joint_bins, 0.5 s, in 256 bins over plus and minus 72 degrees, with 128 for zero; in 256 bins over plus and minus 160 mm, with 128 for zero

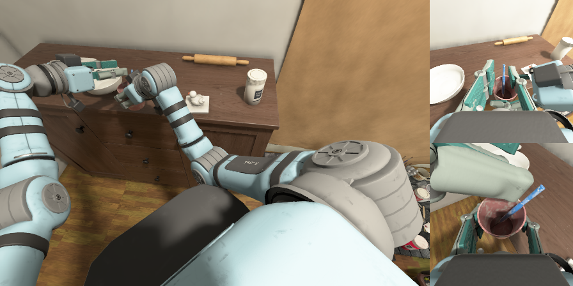R joints 39 -9 93 3 -82 -12, 616 -116 89, 76 21 -61, 27 -96 0, 61. L joints 67 -15 45 46 -71 -51, 620 -110 180, 36 -84 -40, -91 -41 5, 28. Torso joints 226. Camera 77 -44 496, 45 -35 -82, -61 -79 0

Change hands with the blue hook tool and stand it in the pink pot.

138 134 105 109 138 157 106 123 135 155 130 109 142 60 128
